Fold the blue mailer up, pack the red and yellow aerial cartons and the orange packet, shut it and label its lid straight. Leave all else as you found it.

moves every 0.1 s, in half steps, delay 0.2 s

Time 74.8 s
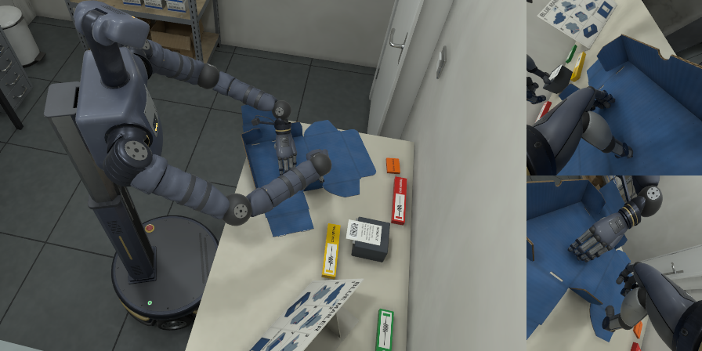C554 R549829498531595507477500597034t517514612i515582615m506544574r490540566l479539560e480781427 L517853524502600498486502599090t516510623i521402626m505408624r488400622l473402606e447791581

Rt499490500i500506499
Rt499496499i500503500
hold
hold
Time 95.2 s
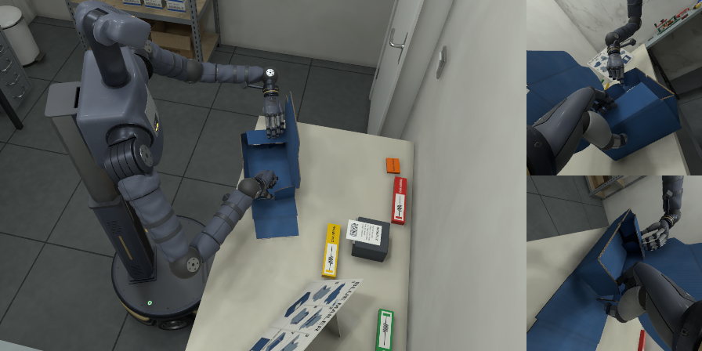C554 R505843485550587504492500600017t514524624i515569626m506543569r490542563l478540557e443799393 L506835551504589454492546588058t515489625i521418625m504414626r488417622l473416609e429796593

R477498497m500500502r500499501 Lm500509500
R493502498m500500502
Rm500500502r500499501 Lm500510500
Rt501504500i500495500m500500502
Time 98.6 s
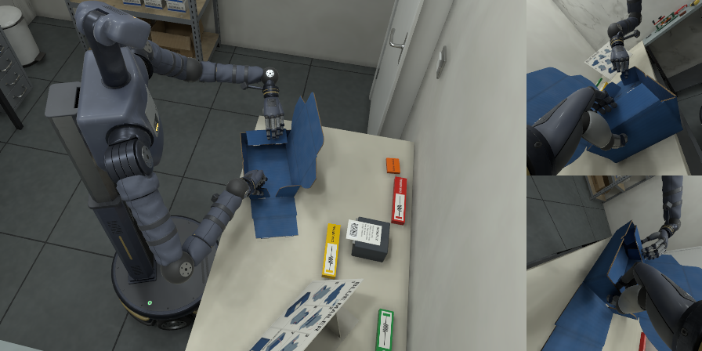C554 R497842485550587505491500600000t515541624i517552625m507544563r490542556l478541551e438799391 L505835549504591459493542591055t515489625i521418625m502419624r488417622l473416609e428795595

R516538499 L493530493517500506500m502510501
R511540495t507537478 Lm502508502
Lt499497499m502506502
Lm502504503
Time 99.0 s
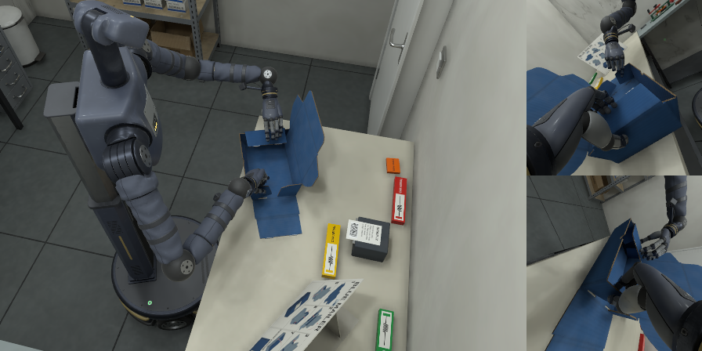C554 R499842486551586506491499600000t513541623i517552625m507545562r490543556l478542551e439800392 L505835548506594467493533594055t516491625i521418625m502423622r488417622l473416609e428794596

Lt500496499m502502503
Lt500496500m502501504
Lt500496500m501500504
Lt499495500m501499505
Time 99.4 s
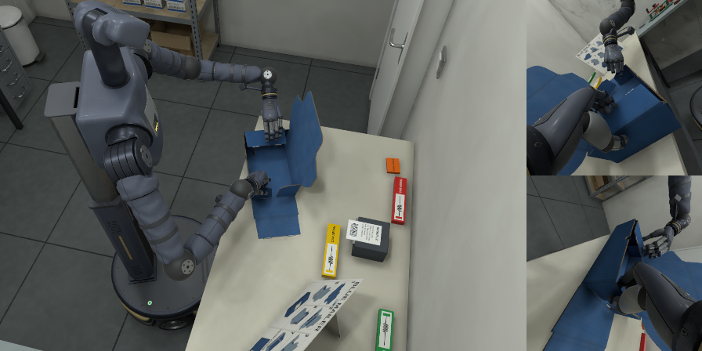C554 R500845486551586505491499600000t513542623i516552625m507545562r490543556l478542551e439800393 L504835548505595468493532595055t515491624i521418625m504424623r488417622l473416609e427795596

L500532497m501498505
R499518496t504524489i505475487 Lm500497505
R499514496t501504499i501495499 Lt499496500m500496505
R499508496t500499500i500501500 Lm499494505
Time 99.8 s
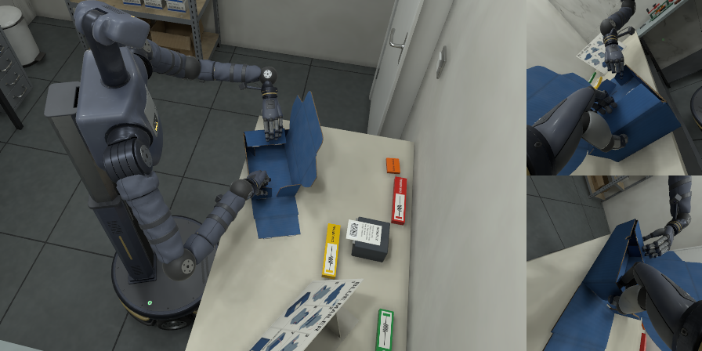C554 R500845486551586505491499600000t513542623i516552625m507545562r490543556l478542551e439800393 L504835548505595468493532594054t515489624i521418625m505423624r488417622l473416609e427794596

R499504496t501498500i500502500 Lm499493505
R500498497t501497500i500503499 Lm499492505
R500494500t501494500i499506499m500500502r500499501l500499501 L497534497m499491505
R510492502t502486500i499515499r500499502e501504504 Lm499490505
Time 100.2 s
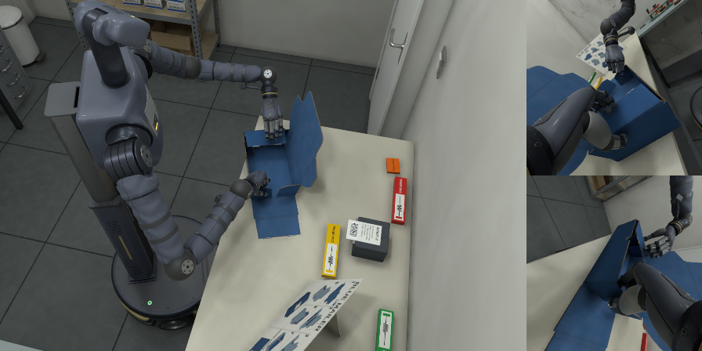C554 R500845486550587504491500600000t512539624i516555626m507545562r490543556l478542551e439800393 L504835548505595468493532594054t515489624i521418625m505423624r488417622l473416609e427794596

R530494502i499512500m500499507r500498506l500499504 Lt499496501m498489505
R548496504500498500500m500497506r500499504l501498505 L499534493m498488505
R555496502m500499506r500499506l501499505
R554496501500496500500m500500505r500499505 Lt500501500m499495503
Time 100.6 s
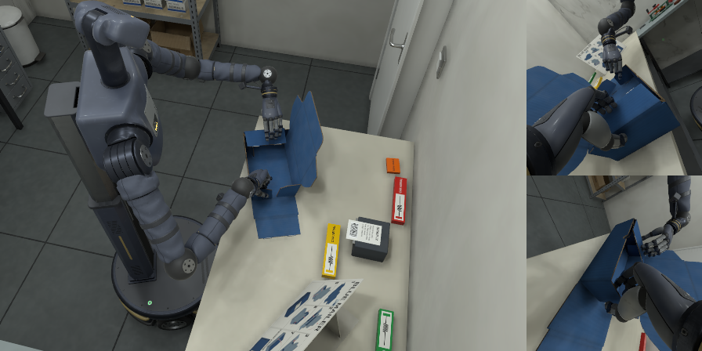C554 R502843486550587504491500600015t514526624i515568625m507544567r490541560l478540554e440800393 L504835549505595468493532594054t514487625i521418625m504419625r488417622l473416609e427795596

R551496504r500499503l500501503 Lt501503499m500498502
R551496504501498501500r500500502l500500502 Lm500499502
R552498502501498501500t501500500 Li500501500m500501501
R544498502500498500500 Lt500501500i500504500m501506501
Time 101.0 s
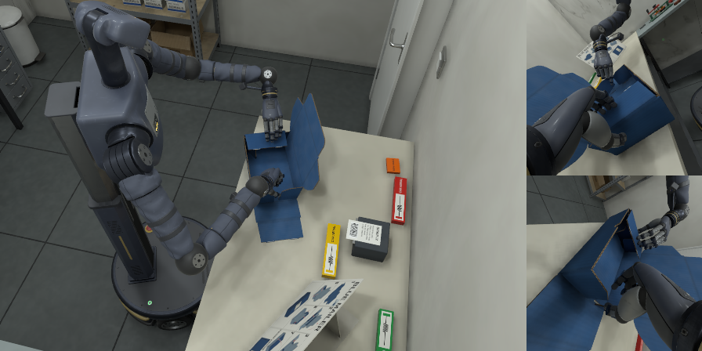C554 R513841487550587505489500599017t515524624i515569625m507543573r490540565l478540558e448798396 L504835548505594468493533594060t515487625i521416625m503409627r488417622l473416609e427795596

R525498503t499501501m500500501l501500501 Li500505500m501508500
Li500506500m502510500
Rt496501500 Li500507500m502511499
Rt497506500i500496500 Lm502513499
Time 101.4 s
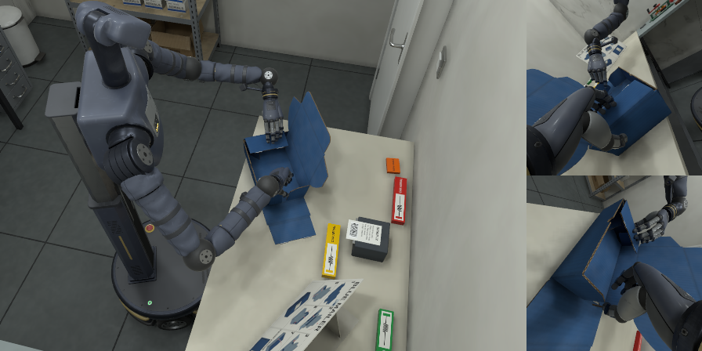C554 R520841487550587506488500599018t518524625i515569625m507543574r490541566l479539560e453796399 L505836548504595468493533594062t515488624i521414625m502409627r488417622l473416609e427795596

Li500507500m502514499
Rt498506499i500496500 Li500507501m502514499
Rt498505499i500496500 Lm502515498
Rt498502499i500498500 Li501507500m502516498
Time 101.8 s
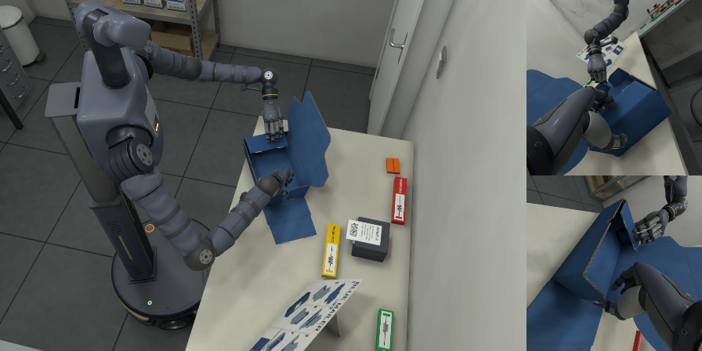C554 R520841487550587506488500599012t517528625i515566625m507543574r490541566l479539560e453796399 L505836547504595468493533594060t515488624i521416625m503411626r488417622l473416609e428795596

Rt498508498i501493498m500500499r500500499l500500499 Li501507500m502516498
Rt500521493i503480493m500500497r500500497l500500497 Li501507500
Rt502533485i506470485 Lm501516498
Rt502529485i505474485m500500497r500500497l501500497
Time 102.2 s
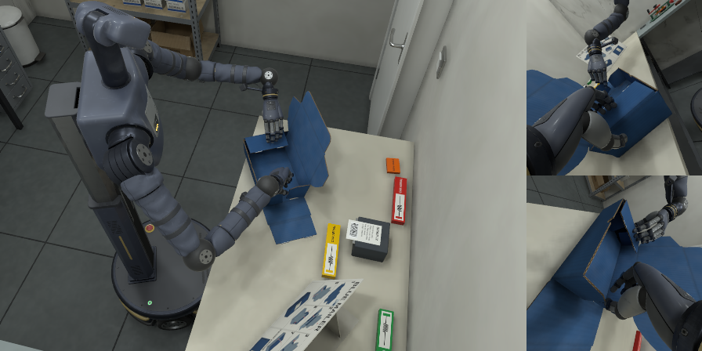C554 R520841487550587506488500599002t518535623i516559624m507543574r490541565l479539559e453796399 L505835547504594468493533594058t515488624i521418625m504414626r488417622l473416609e428795595

Rt501521489i504481489m500500497r500500497l501501498 Lm501516497
Rt497489503i498511504m499500503r500500502l500500502
Rt497493503i499508504r500500504l500499504 Lm500516497
Rt497495503 Lm500516498
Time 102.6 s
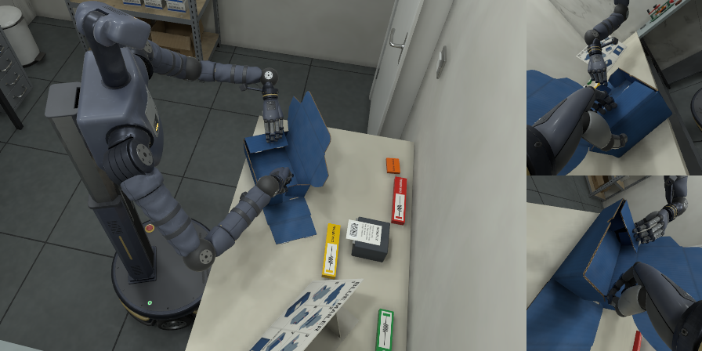C554 R520841487550587506488500599000t518543621i517552622m507543570r490540562l479540556e453796399 L505835547504594467493533594057t515488624i521418625m505415625r488417622l473416609e428795595

Ri500500501
Rt498501501i500497501
Rt499502500i500497500
Ri500495500 Li502504500
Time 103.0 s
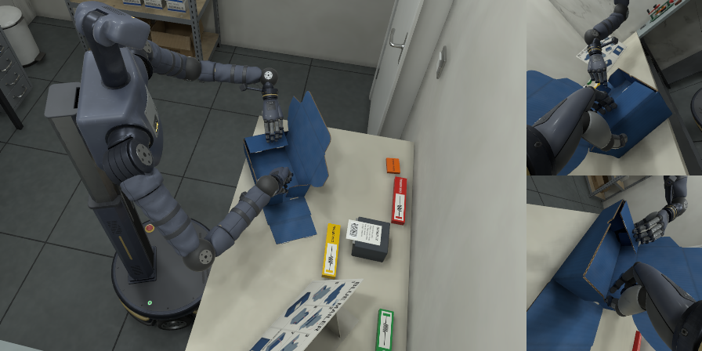C554 R520840487550587506488500599000t517538624i516559626m506543574r490540566l479539560e453796399 L505835547504595468493533594055t515488624i520419625m504418625r488417622l473416609e428795595

Rt498502500i500495499
hold
Rt498501501 Lm500514498
Rt499502501 Li501503500
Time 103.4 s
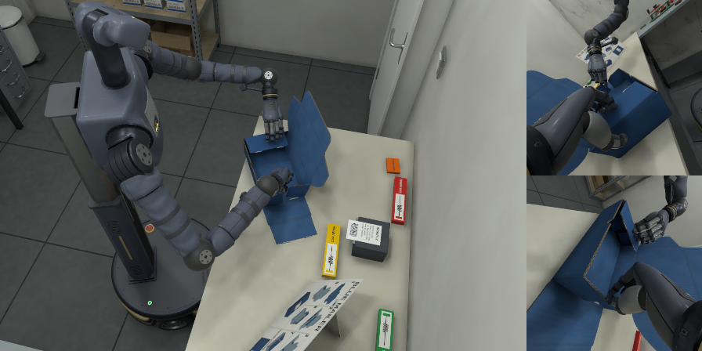C554 R520840487550587506488500599000t517541624i516554626m506543574r490540566l479539560e453796399 L505835547504595468493533594055t515488624i521419625m505418625r488417622l473416609e428795595

Rt500509497i502489496m500500499r500500499l500500499
Rt502524488i506474487m501500497r500500497l500500498 Lm500514499
Rt503530483i507467482l501500497
Rt502525486i506473485
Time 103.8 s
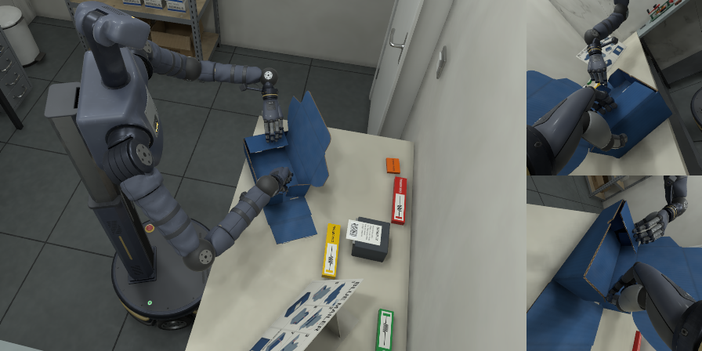C554 R520840487550587506488500599000t517543624i516553625m506543573r490540565l479539559e453796399 L505835547504595468493533594055t515488624i521419625m504418625r488417622l473416609e428795595

R501502501t500508494i503488494m500500501r500500501l501500500 Li501502500m500513499
Rt499486500i500511500m499500502r500500502l500500502
R501502499t498476501i498523501m499500503r500500502
R501500499499496501500t498478502i497523502m500500502r500500502
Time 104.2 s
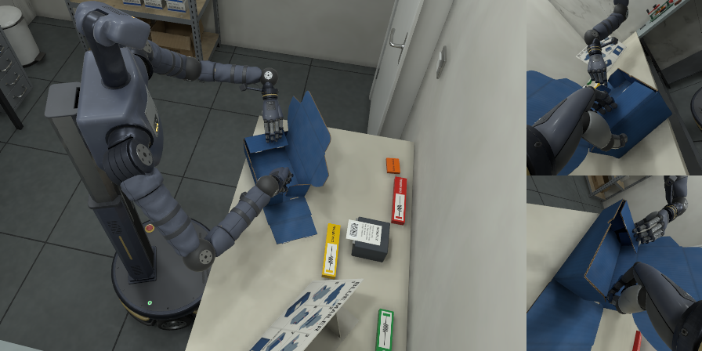C554 R520840487550587506488500599000t517543622i518552625m507543572r490540564l479539557e453796399 L505835547504595468493533594055t515488624i521419625m504418625r488417622l473416609e428795596

R503500494499492501500l500500501 Li501502500m500513499
R507502490500488500500
R507504487500488500500t500499500i499500500 Li501501500
R507502487500488500500i500499499
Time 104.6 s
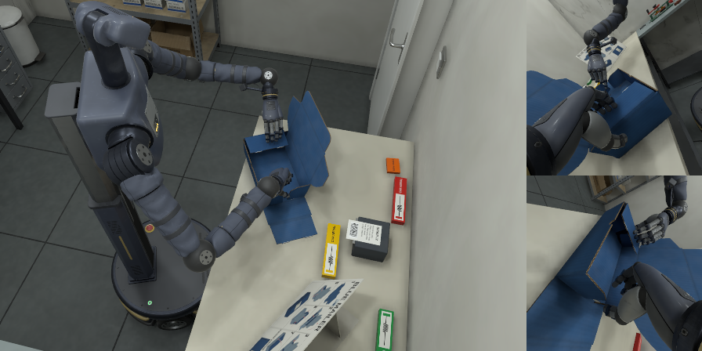C554 R520840486549587508484500599024t515520624i515576626m506543574r490540566l479539559e453795398 L505835547504595468493533594055t515488624i521419625m504418625r488417622l473416609e428795596

R506500489500486500500t500501500i500498499 Lm500513500
R507502490499488501500
Ri500499500 Li500501500
Ri500499500 Lm500513500
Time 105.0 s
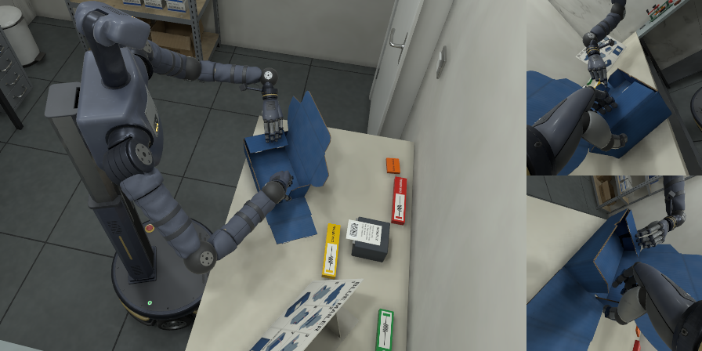C554 R521840483549586513474500597024t515520624i515574626m506543574r490540566l479539559e455793396 L504835547504595468493533594055t515488624i522418625m504418625r488417622l473416609e428795596

R503502503500500500500
Ri500499500
R510502504t500504500i500495500 Li499500500m501513500
R524504507i500494500
R537504512i500494500
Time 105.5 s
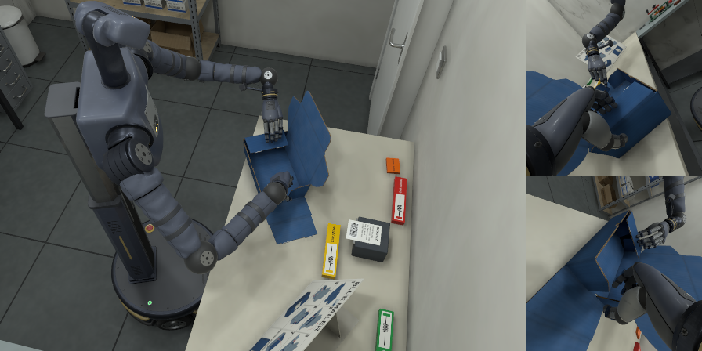C554 R521840482548587513473500596023t515520624i515573626m506543574r490540566l479539559e455792395 L504835547504595468494533594055t515488624i522418625m503418625r488417622l473416609e428795596

R542504512t500503501i500495500
R537504512
R521504507t500504500 Lm501513500
hold
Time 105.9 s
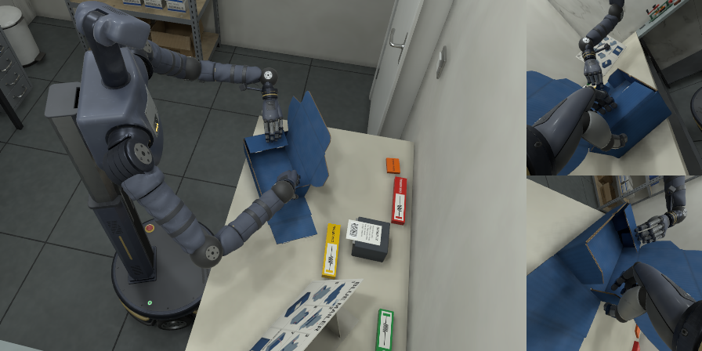C554 R528841484548587513473501596015t515525625i515566626m506543574r490540566l479539559e459792400 L504835547504595468494533594056t515488624i521418625m504417625r488417622l473416609e428795596

hold
Rt500505500i500495500
hold
Rt500504500
Rt500506499i501493498m500500499r500500499
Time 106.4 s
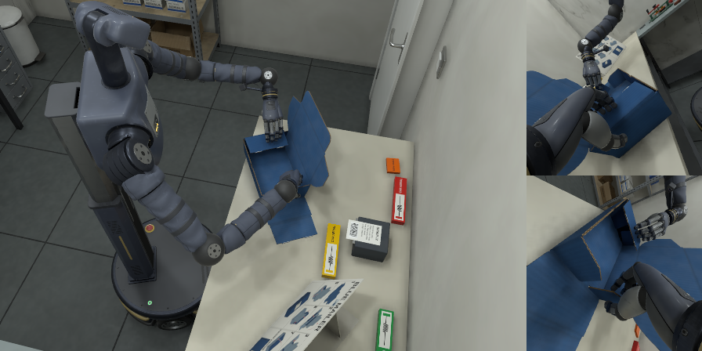C554 R529841485548587513473500596010t515529624i515564626m506543574r490540566l479539559e460792401 L505835547505595468493533594056t515488624i521418625m504417625r488417622l473416609e428795596

Rt500501500i501497500m499500500r499500500
Rt500504500i501496500r500500501 Lm501513499
Ri500497501m500500501r500500501
Rt500504500i500495500
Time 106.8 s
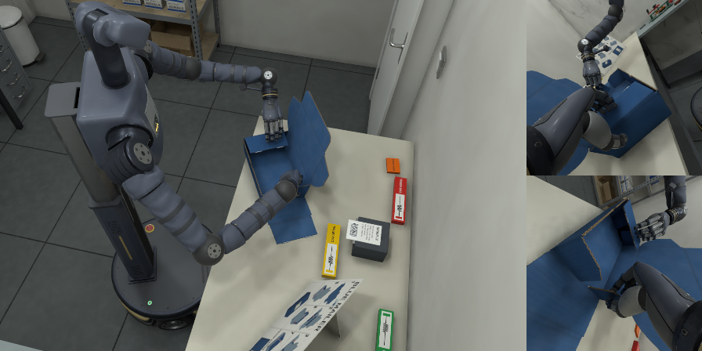C554 R529841485548587513473500596000t515535624i516557625m506543574r490540566l479539559e460792401 L505835547505595468493533594056t515488624i521418625m504417625r488417622l473416609e428795596

Rt500504500i500495500 Li500499500
Rt500504500
Rt501512496i502487495m500500499r500500499l500500499
Rt503526487i506473485m500500497r500500497l501500498
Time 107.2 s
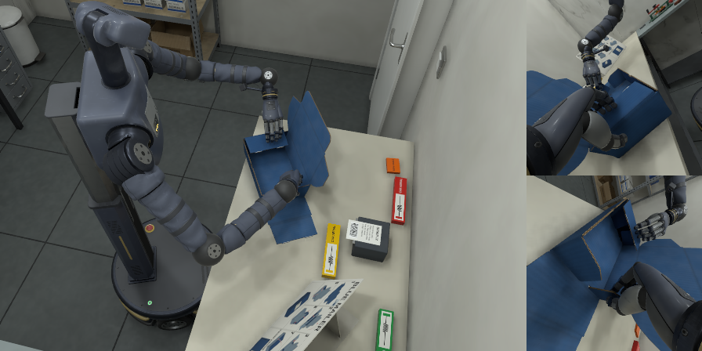C554 R529841485548587513473500596000t515537624i516554626m506543575r490540566l479539560e460792401 L505835547505595468493533594056t515488624i521418625m504417625r488417622l473416609e428795596

Rt506538477i509462474l501500497 Lm500513500
Rm500500497r500500497
Rt506538478i508464476m500500497r500500497l501501497
Rm500500497r500500497
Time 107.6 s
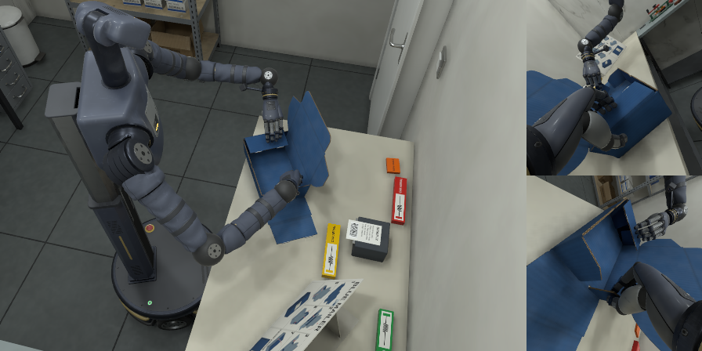C554 R529841485548587513473500596000t515539624i517551625m506543573r490540565l479539558e460792401 L505835547504595468493533594056t515488624i521418625m504417625r488417622l473416609e428795596

Rm500500497r500500497l500500498
Rm500500497r500500497l500500498
hold
Rm500500497r500501497l500501498
hold
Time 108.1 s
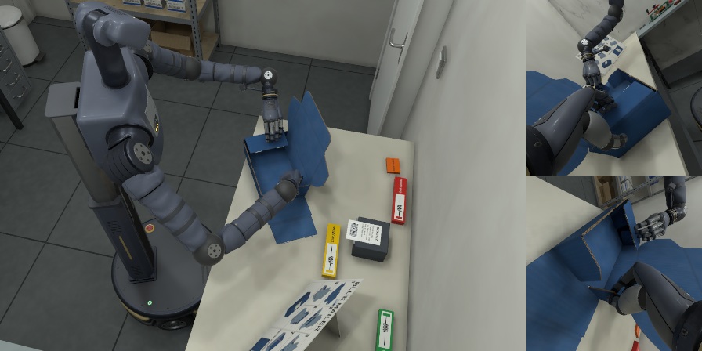C554 R529841485548587513473500596000t515540624i517551625m506544567r490540559l479539553e460792401 L504835547504595468493533594056t515488624i521417625m504417625r488417622l473416609e428795596

R504500501
R506500500m500501498r500501499l500501499
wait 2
Rr499502499l500501500
L497528503507496504500m501514500
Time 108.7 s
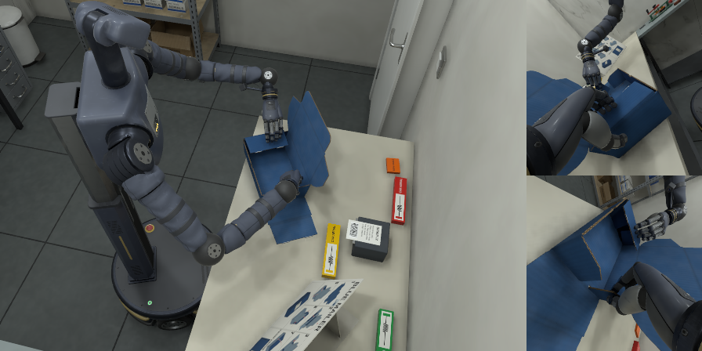C554 R529841485548587513473500596000t515540624i517551625m506544564r490541557l478541551e460792401 L504835547504595468493533594056t515488624i521417625m504417625r488417622l473416609e428795596

L494524494503486506500
R501502501 L493522487499476504500m501513500
R496506501 L492520483497474503500
R489512500 L493518484497478503500m500506501
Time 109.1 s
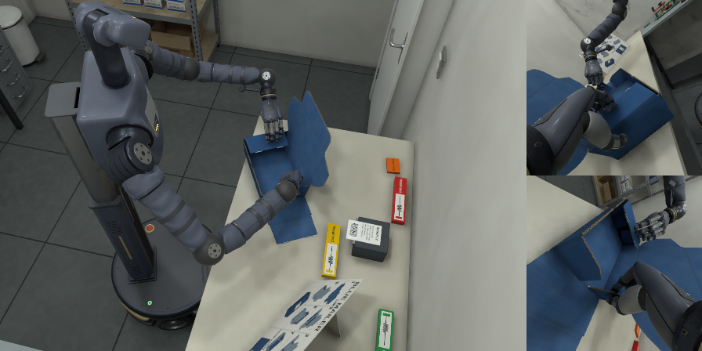C554 R529841485548587513473500596000t515540624i517551625m506545563r490543556l478542551e460792401 L504835546506594467490534594055t515488624i521417625m504420625r488417622l473416609e426796596

R484516498 L494518491497488503500m500502502
R482522498 L496518496497496503500m500498502
R483536497 L499516496497498503500t501499500m500496502
R489540497 L501510496497498500500m500494501
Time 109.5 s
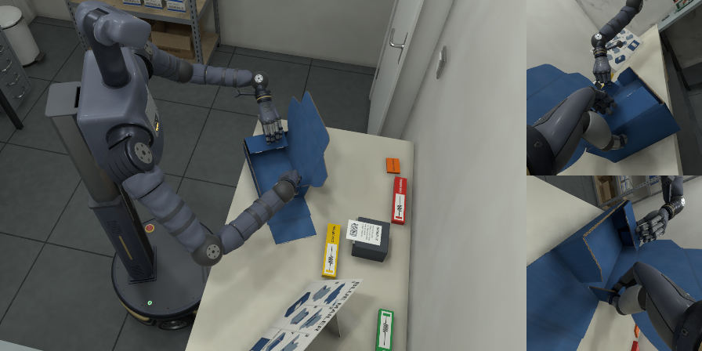C554 R528841485549586514473500596000t515540624i517551625m506545563r490543556l478542551e459793400 L504835543511592462477539589052t514490624i521417625m504428625r488417622l473416609e419799596

Lm500494500
R500524500 L504506499499500501500t501497500m500495500
Lm500496500
Lm499496500
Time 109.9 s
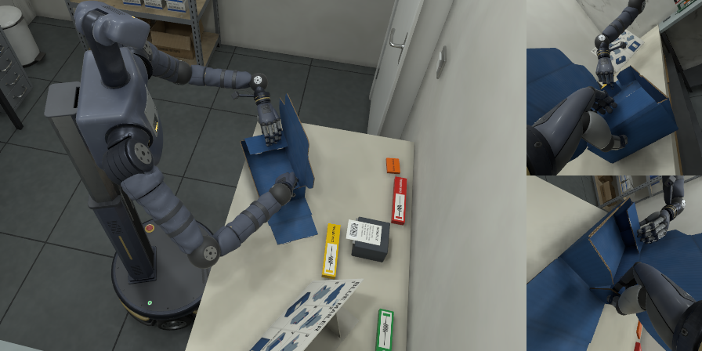C554 R526844484549586514473500596000t515540623i517551625m506545563r490543556l478542551e457794400 L503837543512591461476541588056t514491624i521417625m504422626r488417622l473416609e418800595

L504506499506500503500t501496500
L504512496517498506500
L506516494525498509500m500500499
L506518492528498509500t502497501
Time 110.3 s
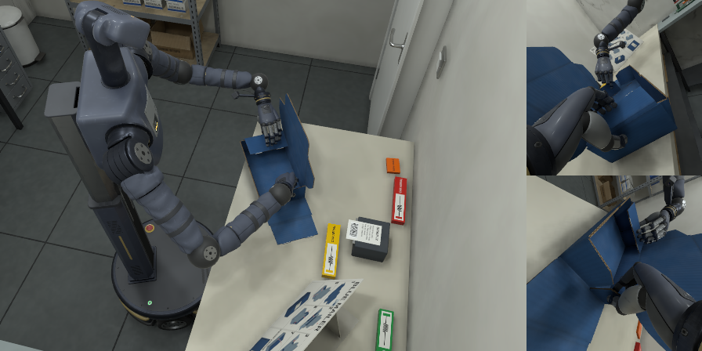C554 R526844485550586514473500596000t515540623i517551625m506545563r490543556l478542551e457794400 L503837543511592462476539589058t515490624i521417625m504417626r488417622l473416609e419799595

L506520492527498507500
L506518494524500507500
L504520496521500507500t500498500m500499500r500501500
L504522496520500506500t500493499i500503500m500502500r500505500l500505500
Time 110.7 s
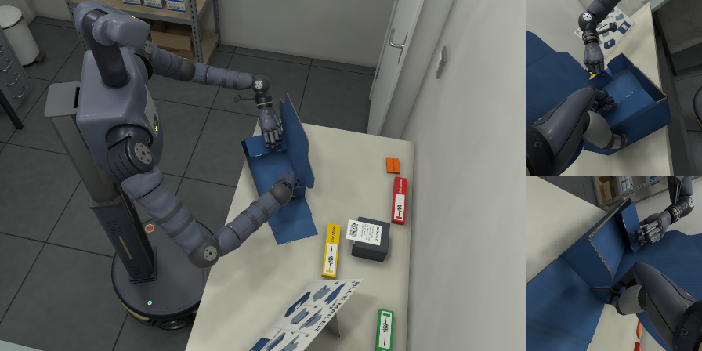C554 R526844485550586514473500596000t515540623i517551625m506545563r490543556l478542551e457794400 L503840542506598481473520594057t516489625i521417625m504417625r488417622l473416609e422797596

L504522496517500506500i500504500
L504522499511500506500
hold
Lr500501500
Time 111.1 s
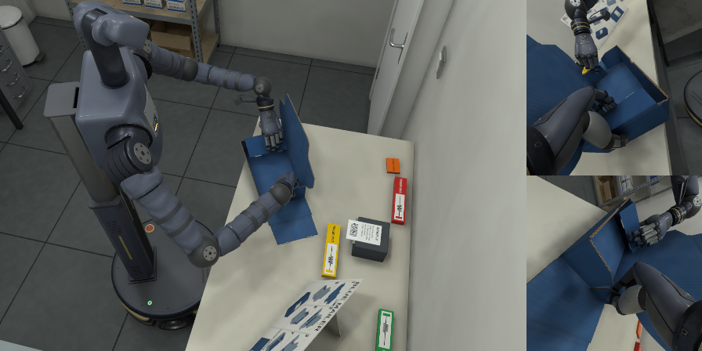C554 R526844484550586514473500596000t515540623i517551625m506545563r490543556l478542551e457794400 L503841541502600495473506596058t516490625i521418625m504417624r488421622l473420609e426796596

hold
L501518504500500503500
L501510507487500498500
L501500510476500495500t499492500
L500490511470500493500
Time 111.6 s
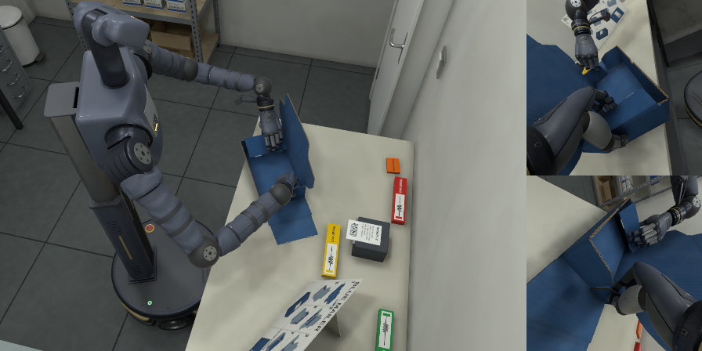C554 R526844484550586514473500596000t515540623i517551625m506545563r490543556l478542551e457794400 L503841542503600492473509596058t516490624i521418625m504417624r488421622l472420609e426796596

R501522499t503524489i505476487 L501484510468500492500r500501499
R503518497t501504499i501496499 L503482509468500492500t501494500i500504500m500502501l500502500
R503514497t500499500i500501500 L506484506473500493500t501496500i500503500
R503510497t500498500i500502500 L504492504485500496500t500497500m500501500
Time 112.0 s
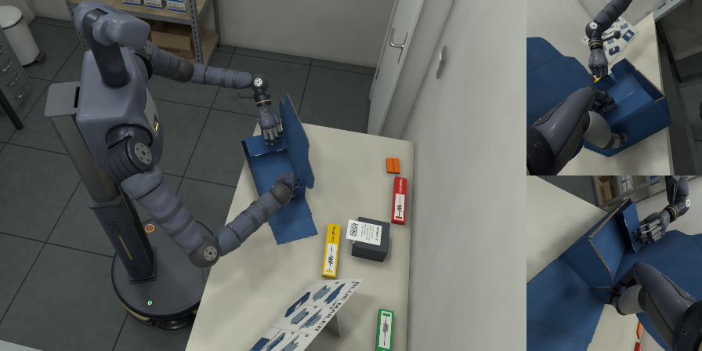C554 R526844484549586514473500596000t515540624i517552625m506545563r490543556l478542551e457794400 L503838543508595470474531591053t515487625i521419625m504418625r488423621l472421609e420798596

R503502497t500497499i499503499 Lt500498500i500501500
R500494497t501495500i499507500m500500502r500499501l500499501
R490492496t501494500i499508500r500499502l500500502 L499500499i500501500m500502500l500502500
R469490491t501488501i499513501m500499507r500498506l501498505 Lm500501500
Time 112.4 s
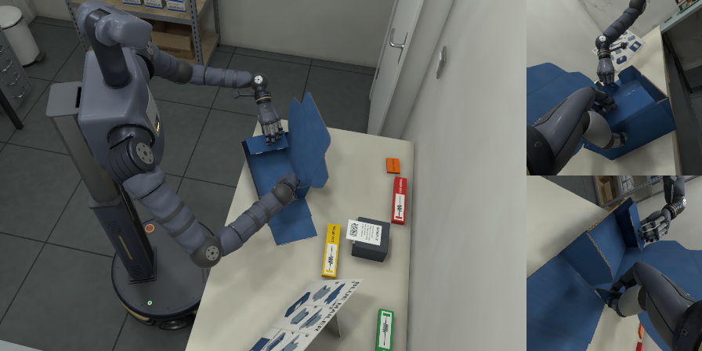C554 R527845484548587513473501596000t514536624i516554625m506545563r490543556l478542551e457794400 L503837543511591460475541588051t516487625i521421625m504419625r488423621l472422609e418799596

R452492485t500491500i499510500m500500505r500500504l500499504
R447494482t500495500m500501504r500500502l501498504 Lt499498500
R447494482m500500502r500500502l501499503
R447492482m500500502l501499503
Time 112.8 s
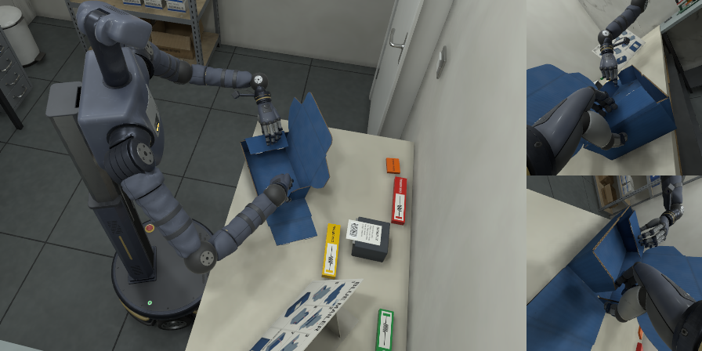C554 R519843481548587513473501596016t515525624i515568625m506544570r490541561l478540556e454793395 L503837543511591461475541588051t516487625i521421625m504419625r488423621l472424609e418799596

R455494485m500500502r500500502
R476498493m500500502r500500502
Rr500500502
Rm500500502
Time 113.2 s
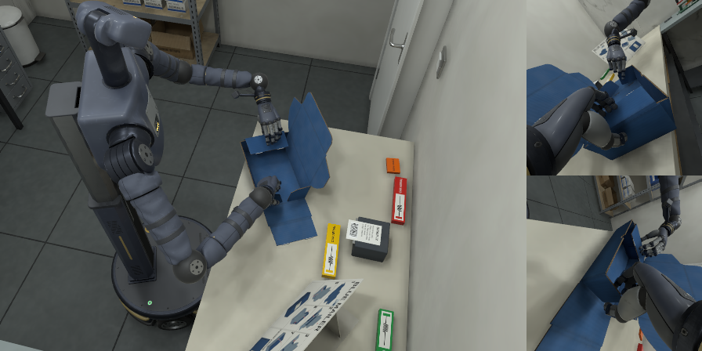C554 R509841478548587513473501596017t515525624i515569625m506544572r490541563l479539559e448792388 L503836543511591461475541588051t515487625i521421625m504419625r488423621l472424609e418799596

Rt500504500i500496500m500499502r500499502
R500500500
Ri500496500 Lt500499499
Rt500503500i500496500
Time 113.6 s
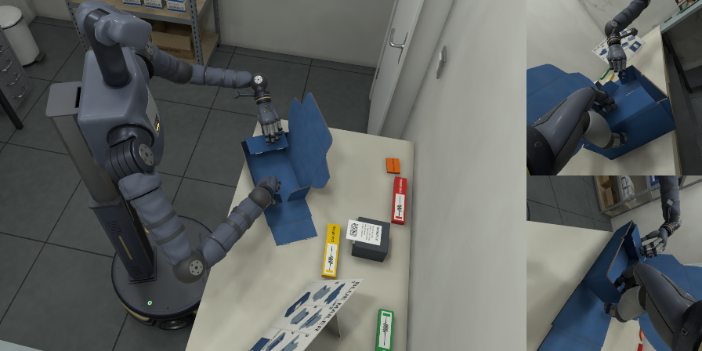C554 R509841478548587513473501596014t515527624i515567625m507543574r490540566l479539559e447791387 L503837543511591461475541588051t515486625i521421625m504419625r488423621l472424609e418799596

R500500500t500503500i500496500
Rt500503500 Lt500499500
Rt500506499i501493498m500500499r500500499
Rt499500500i500499500r500500499
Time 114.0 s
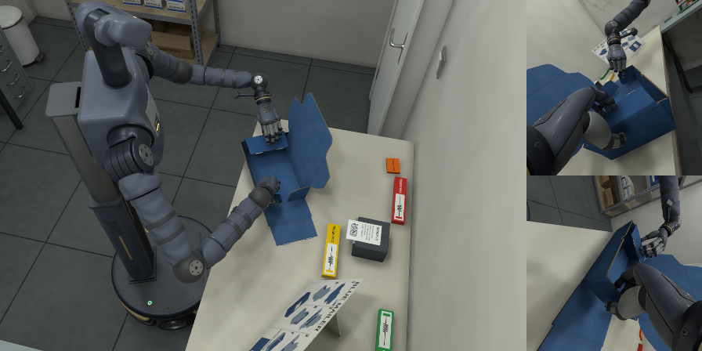C554 R509841478548587513473501596007t515531624i515563625m507543575r490540566l479539559e447791387 L503837543511591461475541588051t515486624i521421625m504419625r488423621l472424609e418799596

Rt500506498i501493498
Rt500498501i500502501r500500501
Rt501505499i501496499r500501500
Rt500497501i500503501m500500501r500500501
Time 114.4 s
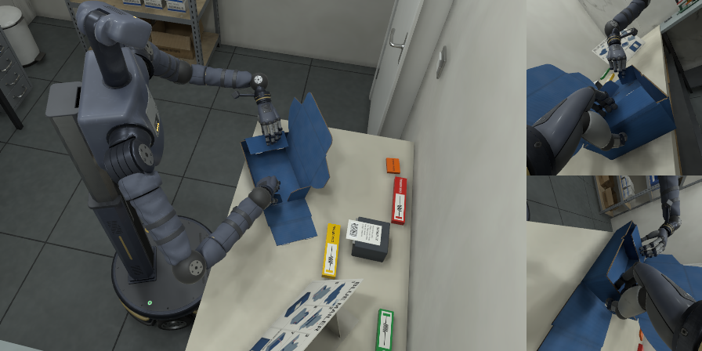C554 R509841478548587513473501596000t515535623i516557624m507543574r490540566l479539559e447791387 L503837543511591461475541588051t515486624i521421625m504419625r488423621l472424609e418799596

Rt500502501i500499501
hold
Rt500504500i500497500
Rt500505500i500495500
Rt499505500
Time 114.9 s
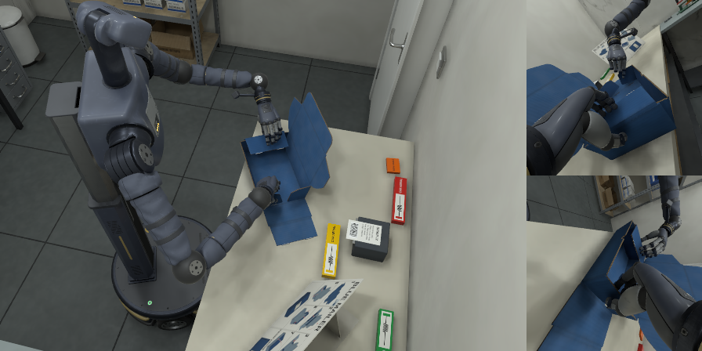C554 R509841478548587513473501596000t515535624i516558626m507543575r490540567l479539559e447791387 L503837543511591461475541588051t515486624i521421625m504419625r488423621l472424609e418799596

Rt500504500i501495500
Rt501511496i502488496m500500499r500500499
Rt503525488i505474486m500500497r500500497l500500498
Rt505538477i508463475l501500497
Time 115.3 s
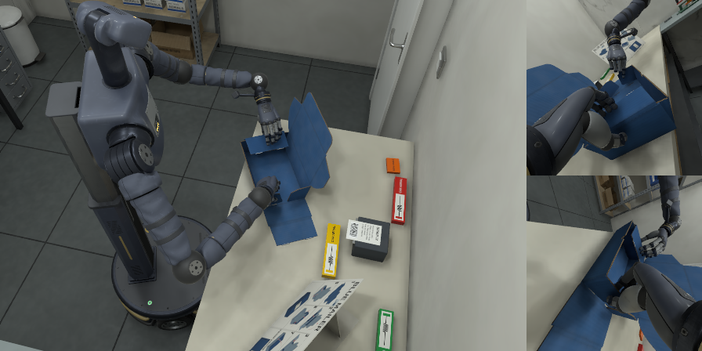C554 R509841478548587513473501596000t515539625i516554626m507543575r490540567l479539559e447791387 L503837543511591461475541588051t515486624i521421625m504419625r488423621l472424609e418799596

Rt505538477i508464475m500500497r500500497
Ri508463475m500500497r500500497l501501497
Rt505537478m500500497r500500497
Rm500500497r500500497l500500498
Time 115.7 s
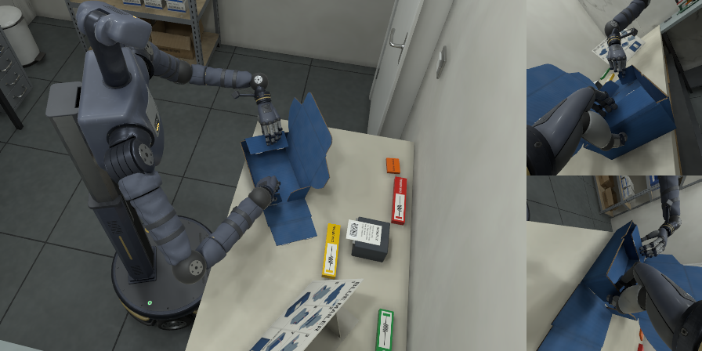C554 R509841478548587513473500596000t516541624i517552625m507543571r490540563l479539556e447792387 L503837543511591461475541588051t515486624i521421625m504419625r488423621l472424609e418799596

R499498499m500500497r500500497l500500498 L497500500
L496500499
Rm500500497r500501497l500501498
hold
